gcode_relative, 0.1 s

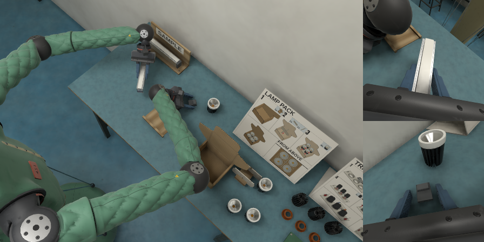R 888 -29 17, 68 -45 -57, -55 -84 0, 54. L 754 203 104, -51 -51 -69, -70 71 -1, 32. Base. Camera 329 -516 1470, 29 28 -92, 77 -63 5

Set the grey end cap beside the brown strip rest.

T1 G91 G1 X0.2 Y-0.1 Z-0.3 A0.0 B0.0 C0.0 S13.6
T2 G91 G1 X0.0 Y0.0 Z0.0 A0.0 B0.0 C0.0 S0.0
